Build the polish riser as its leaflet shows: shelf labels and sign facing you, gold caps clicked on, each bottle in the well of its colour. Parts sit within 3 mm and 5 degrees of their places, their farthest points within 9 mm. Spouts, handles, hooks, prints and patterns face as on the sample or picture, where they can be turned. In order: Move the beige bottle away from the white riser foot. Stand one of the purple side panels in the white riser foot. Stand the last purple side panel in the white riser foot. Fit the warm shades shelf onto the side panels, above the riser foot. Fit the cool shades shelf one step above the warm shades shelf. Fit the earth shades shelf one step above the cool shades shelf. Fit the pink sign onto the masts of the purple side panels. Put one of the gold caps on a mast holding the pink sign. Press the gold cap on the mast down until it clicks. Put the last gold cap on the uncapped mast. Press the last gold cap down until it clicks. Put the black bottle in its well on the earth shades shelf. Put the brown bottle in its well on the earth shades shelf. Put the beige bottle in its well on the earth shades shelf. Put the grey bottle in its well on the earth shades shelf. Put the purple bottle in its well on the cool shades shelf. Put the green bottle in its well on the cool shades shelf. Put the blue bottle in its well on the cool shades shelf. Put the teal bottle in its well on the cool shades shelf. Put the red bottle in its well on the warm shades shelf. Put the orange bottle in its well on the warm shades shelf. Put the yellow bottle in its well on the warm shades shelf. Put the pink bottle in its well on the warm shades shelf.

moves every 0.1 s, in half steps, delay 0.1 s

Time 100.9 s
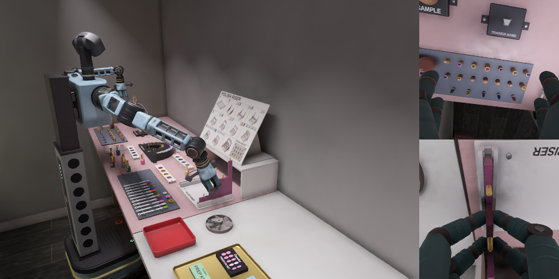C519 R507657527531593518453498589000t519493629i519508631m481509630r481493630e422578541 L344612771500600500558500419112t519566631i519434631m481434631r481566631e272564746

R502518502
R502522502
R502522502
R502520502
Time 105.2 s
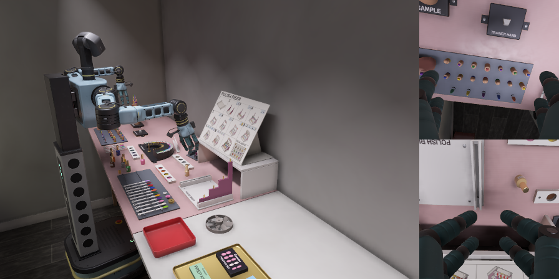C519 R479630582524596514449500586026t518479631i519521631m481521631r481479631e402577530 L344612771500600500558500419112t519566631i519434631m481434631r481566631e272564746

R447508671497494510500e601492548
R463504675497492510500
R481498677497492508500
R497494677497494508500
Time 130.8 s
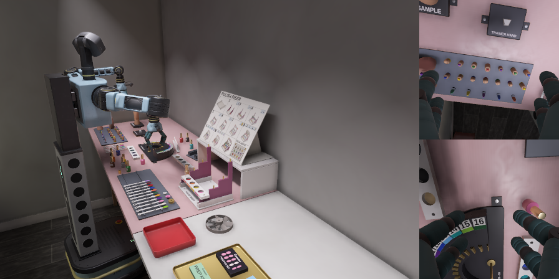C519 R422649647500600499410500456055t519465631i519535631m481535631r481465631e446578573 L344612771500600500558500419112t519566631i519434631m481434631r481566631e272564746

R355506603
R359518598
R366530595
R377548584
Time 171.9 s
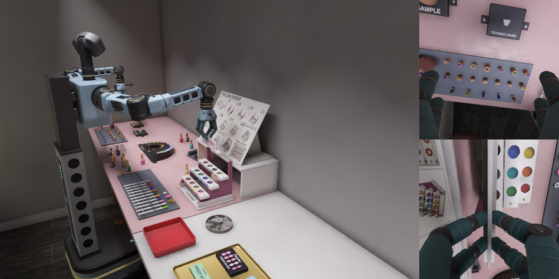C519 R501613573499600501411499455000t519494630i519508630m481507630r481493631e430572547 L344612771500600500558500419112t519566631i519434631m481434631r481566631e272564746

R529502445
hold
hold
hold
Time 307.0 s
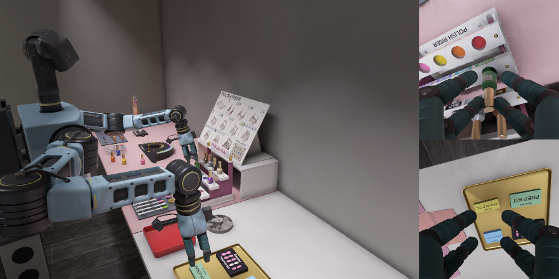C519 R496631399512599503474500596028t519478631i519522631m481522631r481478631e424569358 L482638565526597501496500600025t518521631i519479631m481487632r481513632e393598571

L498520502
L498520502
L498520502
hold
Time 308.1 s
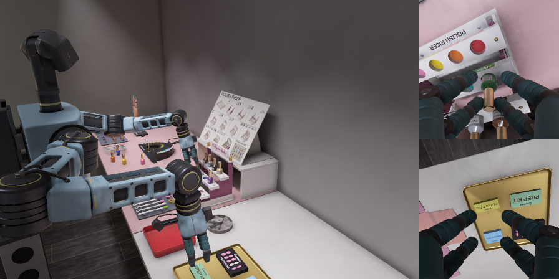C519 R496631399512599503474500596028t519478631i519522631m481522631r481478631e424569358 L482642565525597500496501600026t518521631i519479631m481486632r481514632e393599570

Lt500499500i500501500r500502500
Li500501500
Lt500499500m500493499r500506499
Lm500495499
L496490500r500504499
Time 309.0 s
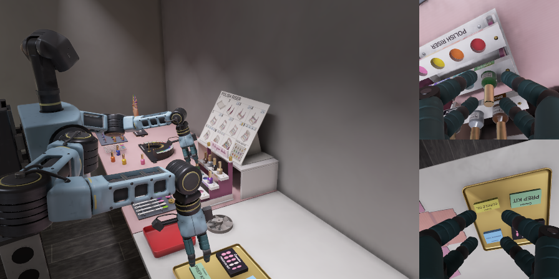C519 R496631399512599503474500596028t519478631i519522631m481522631r481478631e424569358 L482639565525597500495501600026t518521631i519479631m481479631r481521631e393598571

L416492564500484500500
L387502589500482500500
L366510605500480500500
L358516610500480500500
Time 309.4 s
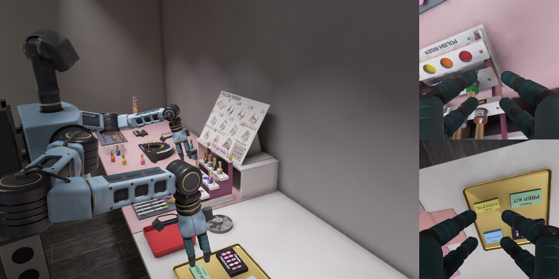C519 R496632399512599503474500596028t519478631i519522631m481522631r481478631e424569358 L472637574525597502488501599026t518521631i519479631m481479631r481521631e382599578

L354518611500482502500
L353518613500482502500
L355518615500482502500
L355518615500482502500
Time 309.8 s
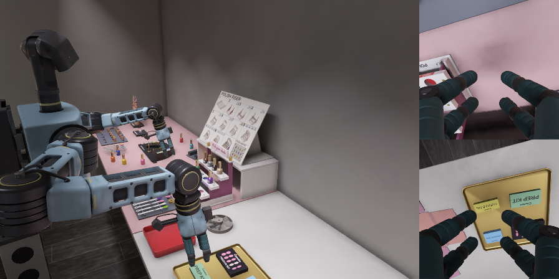C519 R496631399512599503474500596028t519478631i519522631m481522631r481478631e424569358 L449640592525597505477501597026t518521631i519479631m481479631r481521631e360600586

L355518615500482502500
L355518613502482500500
L355516613502482500500
L355514613502484500500
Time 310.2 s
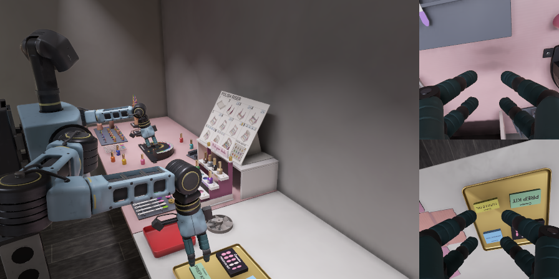C519 R496631399512599503474500596028t519478631i519522631m481522631r481478631e424569358 L426643611525597507468501595026t518521631i519479631m481479631r481521631e338594587

L357514614502484500500
L357514614500484502500
L357512614502484502500
L357512614502484500500
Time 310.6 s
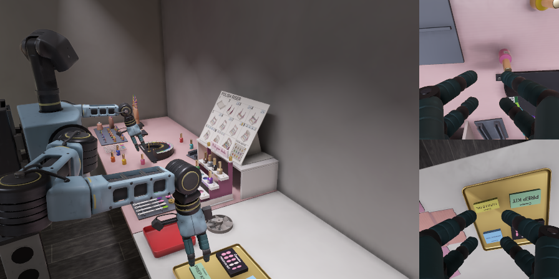C519 R496631399512599503474500596028t519478631i519522631m481522631r481478631e424569358 L403646629524597510459501591026t518521631i519479631m481479631r481521631e324585585

L358512612502484500500
L360512610502482500500
L362514608502482500500
L369516603502482502500
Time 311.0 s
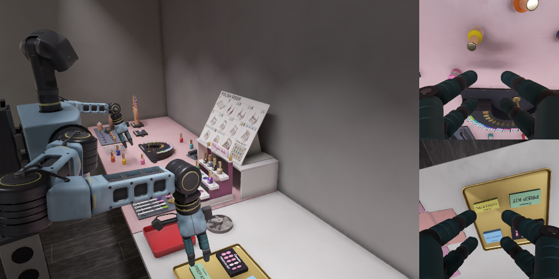C519 R496631399512599503474500596028t519478631i519522631m481522631r481478631e424569358 L380648648523597512451501587026t518521631i519479631m481479631r481521631e319580584

L378520594502482502500
L398524574502482502500
L426528549502484502500
L454524527502486502500
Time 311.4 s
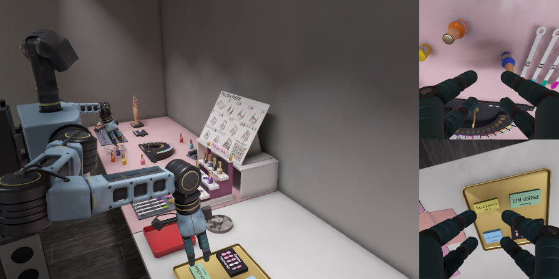C519 R496631399512599503474500596028t519478631i519522631m481522631r481478631e424569358 L360651664522597514443501582026t518521631i519479631m481479631r481521631e323584585

L478516512
hold
hold
L500500498500500500500
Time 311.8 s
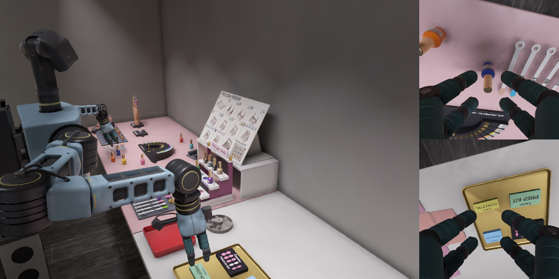C519 R496631399512599503474500596028t519478631i519522631m481522631r481478631e424569358 L354654668520597516438500578026t518521631i519479631m481479631r481521631e325587586

hold
L500498498
L502500498
L504516498500498500500
L504534498
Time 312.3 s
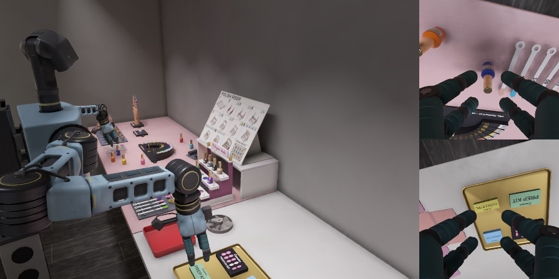C519 R496631399512599503474500596028t519478631i519522631m481522631r481478631e424569358 L354654668520597516438500578026t518521631i519479631m481479631r481521631e326587586

L504544498500496500500
L502542498
L500528498
hold
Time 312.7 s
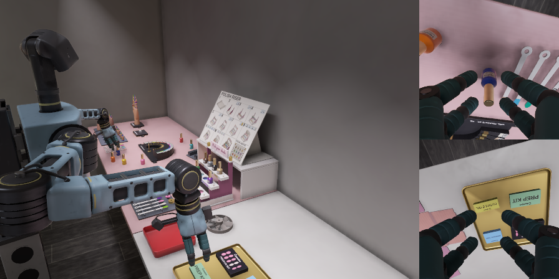C519 R496631399512599503474500596028t519478631i519522631m481522631r481478631e424569358 L355661668520597516437500577026t518521631i519479631m481479631r481521631e328590586

L498504498
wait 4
L500498498
L500496496
hold
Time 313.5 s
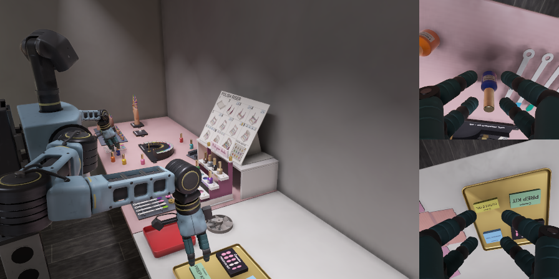C519 R496631399512599503474500596028t519478631i519522631m481522631r481478631e424569358 L355662668520597516437500577026t518521631i519479631m481479631r481521631e329591586

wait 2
L500500498
hold
Lm500504500r500497501
Lm500503501
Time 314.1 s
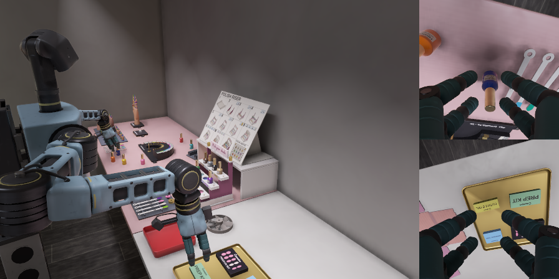C519 R496631399512599503474500596028t519478631i519522631m481522631r481478631e424569358 L355662667520597516437500577026t518521631i519479631m481479631r481521631e328591586

Lm500503501
Lm500503500r500496500
Lm500504500r500496500
Lm500505500r500495500
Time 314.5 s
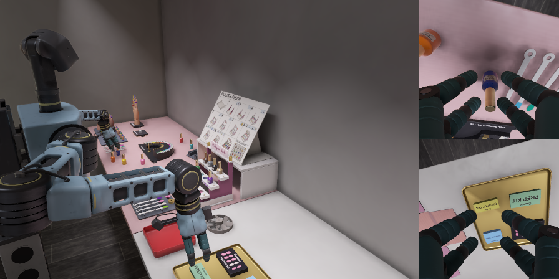C519 R496631399512599503474500596028t519478631i519522631m481522631r481478631e424569358 L355662667520597516437500577026t518521631i519479631m481483632r481517632e328591586

Lm500505500r500495500
Lm500504499r500496499
Lm500505499r500495499
Lm500507498r500493498
hold
Lm500507498
Lr500493497
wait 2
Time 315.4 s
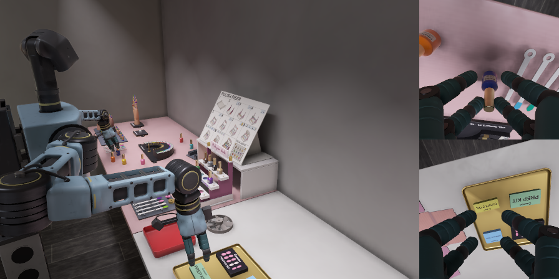C519 R496631399512599503474500596028t519478631i519522631m481522631r481478631e424569358 L355662667520597516437500577026t518521631i519479631m481487632r481513632e328591586

L511474491500502500500
L526452481
L553434458500504500500
L574432436
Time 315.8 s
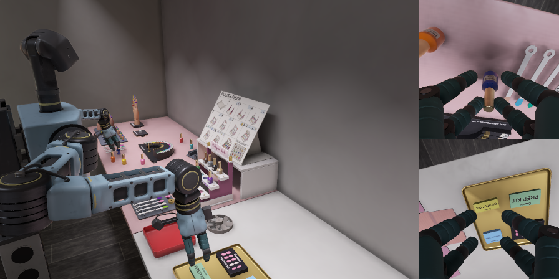C519 R496631399512599503474500596028t519478631i519522631m481522631r481478631e424569358 L357659666520597516437500578026t518521631i519479631m481487632r481513632e326589586

L575444428500504498500
L562460433
L540476454
L519488474498502500500
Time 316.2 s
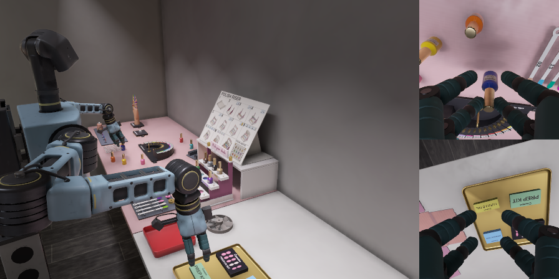C519 R496631399512599503474500596028t519478631i519522631m481522631r481478631e424569358 L368650657520597517438499579026t518521631i519479631m481487632r481513632e319580584

L507496491
hold
hold
hold
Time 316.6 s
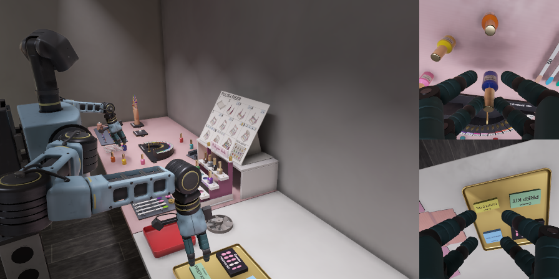C519 R496631399512599503474500596028t519478631i519522631m481522631r481478631e424569358 L371649654520597516439500579026t518521631i519479631m481487632r481513632e318578583

L517492474500502498500
L539486444
L566480407500504498500
L583480379
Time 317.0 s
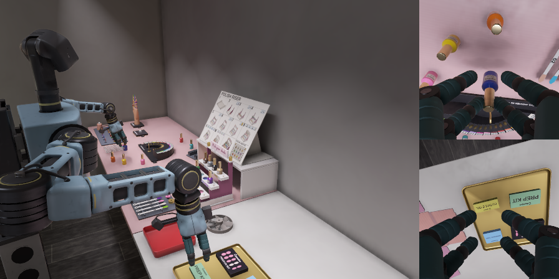C519 R496631399512599503474500596028t519478631i519522631m481522631r481478631e424569358 L373648651521597516439500579026t518521631i519479631m481487632r481513632e317576583

L595480362498504500500
L600484355498504500500
L602484353498506500500
L604486353
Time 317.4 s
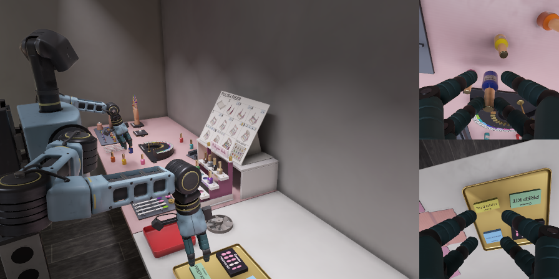C519 R496631399512599503474500597028t519478631i519522631m481522631r481478631e424569358 L387645631521597516441499581026t518521631i519479631m481487632r481513632e315571582

L610484358498506498500
L613484363498506498500e554584521
L619480369500506498500e580598522
L624480376500506498500e605606519
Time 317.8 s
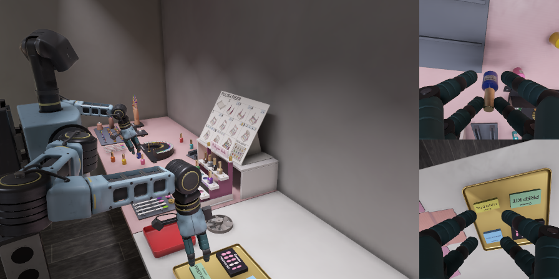C519 R496631399512599503474500596028t519478631i519522631m481522631r481478631e424569358 L405643608521597515443500582026t518521631i519479631m481487632r481513632e319580584

L629476381500506498500e630606512
L635476385500506498500e649592504
L638474392500506500500
L641472398500506500500
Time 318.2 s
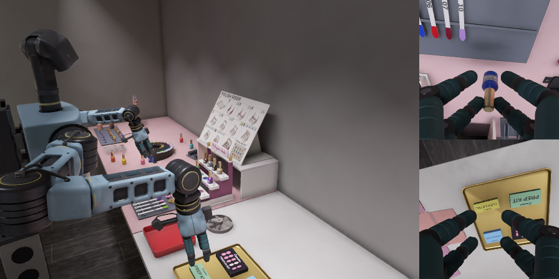C519 R496631399512599503474500596028t519478631i519522631m481522631r481478631e424569358 L425640589522597514446500584026t518521631i519479631m481487632r481513632e338597586

L645470403500506498500
L648470405500506498500
L648472407500506498500
L650474409500506498500
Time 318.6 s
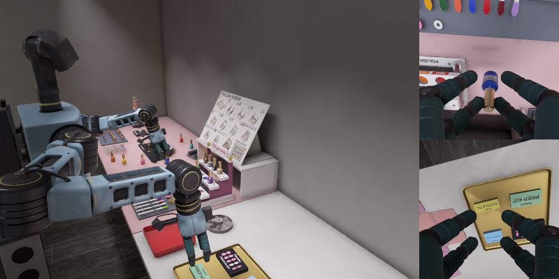C519 R496631399512599503474500597028t519478631i519522631m481522631r481478631e424569358 L449636573522597513448500585026t518521631i519479631m481487632r481513632e366604583

L650480409500508498500
L646488407
L638500408500506498500
L626510410
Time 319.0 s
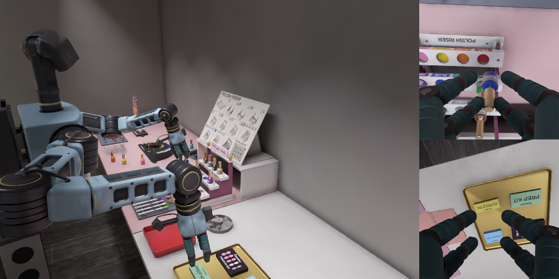C519 R496631399512599503474500597028t519478631i519522631m481522631r481478631e424569358 L474633558521597513451499587026t518521631i519479631m481487632r481513632e391601571

L596520425500504496500
L565522443
L534518468
hold
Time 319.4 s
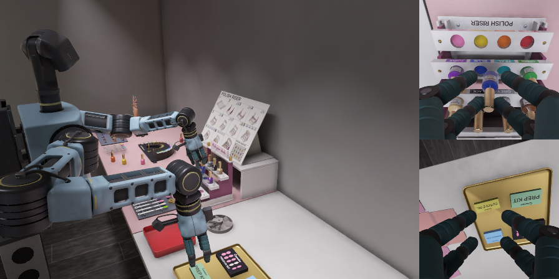C519 R496632398512599503474500597028t519478631i519522631m481522631r481478631e424569358 L492635545522597513453499588026t518521631i519479631m481487632r481513632e406595556

hold
hold
hold
hold
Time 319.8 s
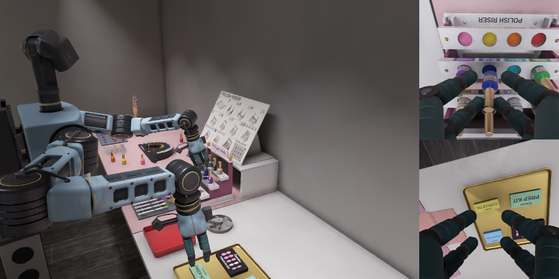C519 R496631399512599503474500596028t519478631i519522631m481522631r481478631e424569358 L494636543523597512453500588026t518521631i519479631m481487632r481513632e407595554

hold
hold
L496500503
hold
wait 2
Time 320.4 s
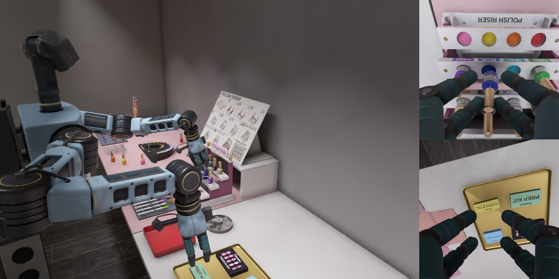C519 R496631399512599503474500596028t519478631i519522631m481522631r481478631e424569358 L493637543523597512453500588026t518521631i519479631m481487632r481513632e407595554

hold
L498506500494500497500
L496516500491500495500
L496520500491500495500
L496520500
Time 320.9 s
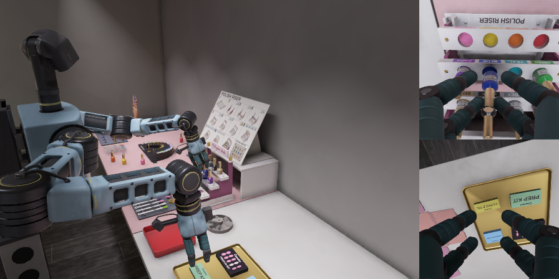C519 R496632399512599503474500596028t519478631i519522631m481522631r481478631e424569358 L494638543524597509453503588026t518521631i519479631m481487632r481513632e406596555

L496520502
L498520500498500498500
L498514500
hold
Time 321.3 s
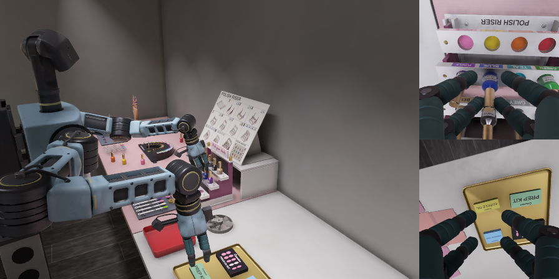C519 R496631399512599503474500596028t519478631i519522631m481522631r481478631e424569358 L494642543525596508453505588026t518521631i519479631m481487632r481513632e405598555

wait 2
Lm500502499r500499500
Lm500501500
Lt500501500i500499500m500499500r500501500
Lt500503500i500497500m500497500r500502500
Lt500499500i500501500
Li500501500
Lt500498500m500493499r500507499
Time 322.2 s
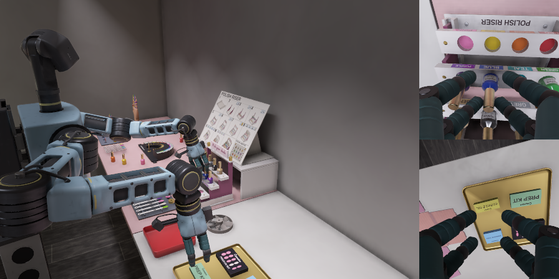C519 R496631399512599503474500596028t519478631i519522631m481522631r481478631e424569358 L493642543526596507453506588029t518523631i519477631m481484632r481515632e405599556

Lm500494499r500506499
L498490502m500496499
L498472502
L487462510500502502500
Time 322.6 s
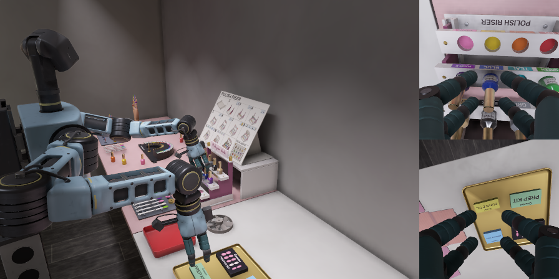C519 R496631399512599503474500596028t519478631i519522631m481522631r481478631e424569358 L494642543526596507453506588025t518521631i519479631m481479632r481520631e405599556

L469464524499504506500
L441478551499508508500
L408494580497510510500
L381506604497512512500
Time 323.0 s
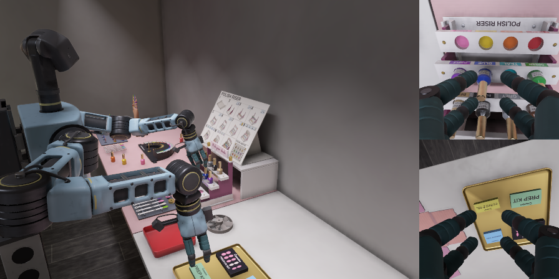C519 R496632398512599503474500596028t519478631i519522631m481522631r481478631e424569358 L490637546524597507455505589025t518521631i519479631m481479631r481521631e403598559

L365514617497512512500
L360518624499510512500
L358520626499510512500
L360518628499510512500
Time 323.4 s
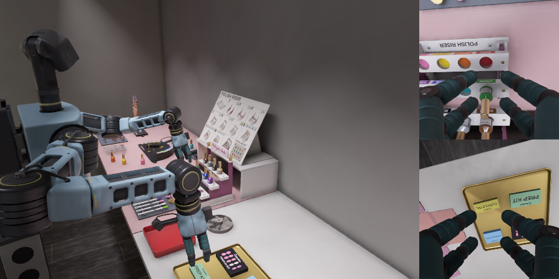C519 R496631399512599503474500596028t519478631i519522631m481522631r481478631e424569358 L470638564519598504460504592025t518521631i519479631m481479631r481521631e386602574

L360518628499512512500
L361516630499512512500
L363514631499512512500
L370514627499512512500
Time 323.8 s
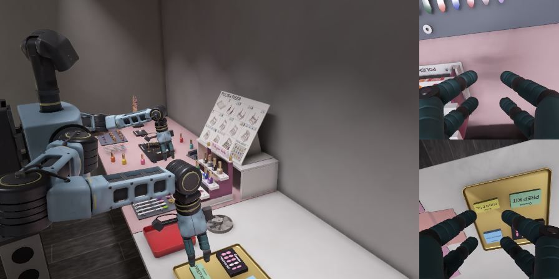C519 R496631399512599503474500596028t519478631i519522631m481522631r481478631e424569358 L448641584514599502466503594025t518521631i519479631m481479631r481521631e366601584

L379516618499510512500
L400516597499508510500
L425520572501506508500
L452516545
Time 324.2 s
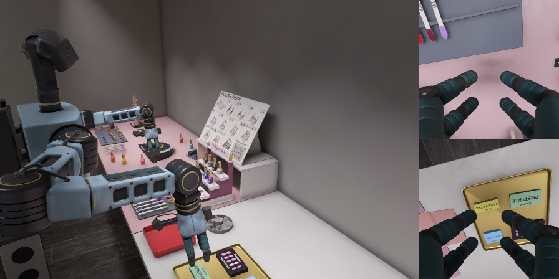C519 R496631399512599503474500596028t519478631i519522631m481522631r481478631e424569358 L429644604508600500471502596025t518521631i519479631m481479631r481521631e350597587

hold
hold
hold
L498500500
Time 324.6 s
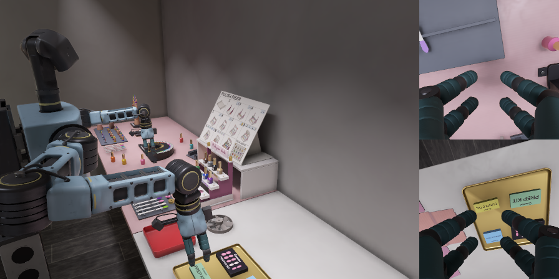C519 R496631399512599503474500596028t519478631i519522631m481522631r481478631e424569358 L423646609506600500473501596025t518521631i519479631m481479631r481521631e346596588

hold
hold
hold
L500500498
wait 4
L498498498 B503505497
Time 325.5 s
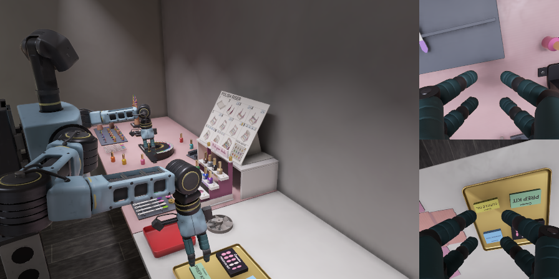C519 R496631399512599503474500596028t519478631i519522631m481522631r481478631e424569358 L423646609506600501473501596025t518521631i519479631m481479631r481521631e347597588

B508513492
B513522486
B519530482
B524538477
